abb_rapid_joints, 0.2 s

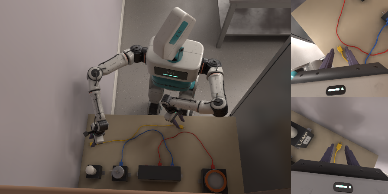R joints 107 41 -122 75 80 -74 94, 619 -412 60, 25 -39 -88, -85 -53 0, 46. L joints 109 14 -110 117 95 -94 167, 364 121 60, 16 40 -90, 93 -37 0, 46. Torso joints 329. Base. Camera 866 104 1594, -38 -15 -91, -25 97 -6
T_ROB_R: MoveAbsJ [107.0,40.5,-122.0,74.7,79.5,-73.8,93.8], vmax, fine, tool0;
T_ROB_R: g_MoveTo 45.7;
T_ROB_L: MoveAbsJ [109.4,13.9,-109.7,116.9,94.9,-93.9,167.2], vmax, fine, tool0;
T_ROB_L: g_MoveTo 45.7;
Set_torso [328.6];
Set_base [0.0,0.0,0.0];

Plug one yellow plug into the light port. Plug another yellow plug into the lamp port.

T_ROB_R: MoveAbsJ [105.6,40.2,-122.0,73.6,79.1,-72.7,93.8], vmax, fine, tool0;
T_ROB_R: g_MoveTo 37.7;
T_ROB_L: MoveAbsJ [108.6,13.9,-111.1,116.9,93.6,-92.7,167.3], vmax, fine, tool0;
T_ROB_L: g_MoveTo 38.7;
Set_base [-0.1,0.0,0.0];
